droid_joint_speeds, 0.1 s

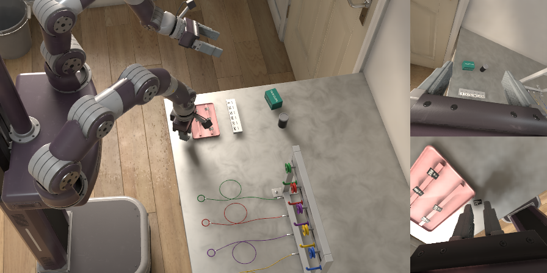R joints -43 61 22 67 0 29 -112, 403 130 20, 0 0 -100, -42 -91 0, 22. L joints 29 4 53 102 -48 -48 -142, 517 301 279, 88 -14 -44, 0 -95 31, 94. Torso joints 777. Camera 382 -916 1695, 4 52 -85, 100 -7 1

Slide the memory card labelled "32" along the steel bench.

[0.00, 0.06, -0.01, -0.04, 0.00, -0.01, 0.00, 0.77, 0.00, 0.00, 0.00, 0.00, 0.00, 0.00, 0.00, 0.00, 0.000]
